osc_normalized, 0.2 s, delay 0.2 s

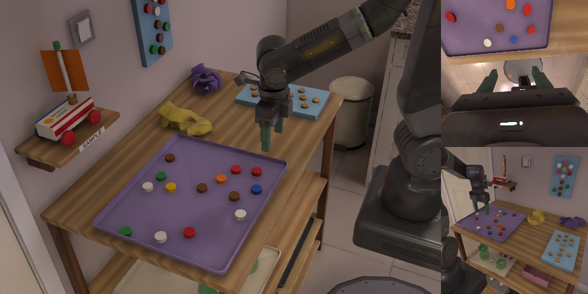R 404 86 1046, 0 0 -100, 0 -100 0, 75. Base. Camera 60 966 1750, 39 -69 -61, -89 -45 -6

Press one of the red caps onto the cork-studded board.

[0.227, -0.092, -0.172, 0.001, 0.004, 0.000, 0.27, 0.000, 0.000, 0.000]
